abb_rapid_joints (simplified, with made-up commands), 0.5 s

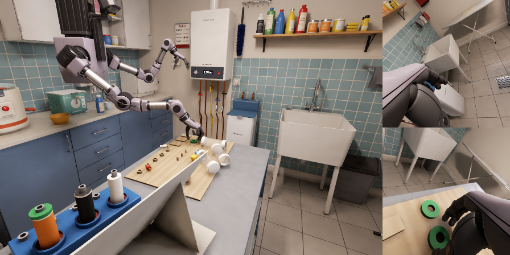R joints 41 -7 50 -6 -54 1, 701 -195 37, 0 0 -100, 100 7 0, 51, tips 15 14 124, 23 80 125, 5 80 125, -11 40 66, -27 37 59. L joints 57 26 95 27 -115 2, 592 425 424, 0 0 -100, -100 0 0, 96, tips 15 12 123, 26 -105 124, 5 -106 125, -16 -106 122, -40 -102 103. Torso joints 795. Base. Camera 680 -1317 496, 0 94 -33, 100 0 1
T_ROB_R: MoveAbsJ [40.7,-6.9,49.8,-5.6,-53.8,0.9], v10, fine, tool0;
T_ROB_R: g_MoveTo 50.8;
T_ROB_R: Set_thumb [14.9,13.8,124.5];
T_ROB_R: Set_index [23.5,79.7,125.2];
T_ROB_R: Set_middle [5.0,79.6,124.9];
T_ROB_R: Set_ring [-11.3,39.7,65.7];
T_ROB_R: Set_little [-27.0,37.3,59.4];
T_ROB_L: MoveAbsJ [57.4,26.3,95.0,27.3,-114.9,2.4], v10, fine, tool0;
T_ROB_L: g_MoveTo 96.0;
T_ROB_L: Set_thumb [15.0,12.0,123.1];
T_ROB_L: Set_index [25.9,-105.4,124.4];
T_ROB_L: Set_middle [5.0,-106.2,125.3];
T_ROB_L: Set_ring [-16.1,-106.3,121.7];
T_ROB_L: Set_little [-39.7,-102.0,103.2];
Set_torso [795.3];
Set_base [0.0,0.0,0.0];

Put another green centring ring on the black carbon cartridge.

T_ROB_R: MoveAbsJ [41.0,-6.9,46.4,-6.3,-50.5,1.3], v30, fine, tool0;
T_ROB_R: g_MoveTo 38.0;
T_ROB_R: Set_thumb [15.0,20.9,124.5];
T_ROB_R: Set_index [23.2,71.8,125.3];
T_ROB_R: Set_middle [5.0,73.4,124.9];
T_ROB_R: Set_ring [-11.4,39.8,65.7];
T_ROB_R: Set_little [-27.2,37.2,59.4];
Set_base [0.0,-0.1,0.0];
